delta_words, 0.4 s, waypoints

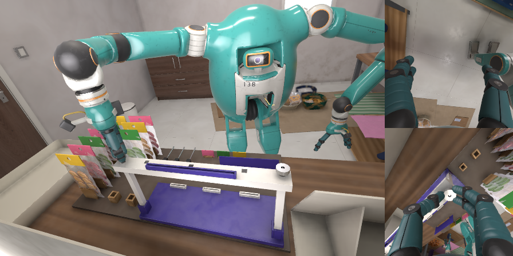R -237 278 387, -1 100 0, -49 -1 87, 14, tips 0 -16 146, 12 14 147, -12 14 146. L 590 709 785, 0 100 0, -100 0 2, 126, tips 0 75 145, 12 -74 147, -12 -74 147. Base. Camera 1298, -9 52 85, 98 18 0

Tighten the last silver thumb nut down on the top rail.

R up 1 open 6t500496500i500504500m500504500 L right 0 B500500500
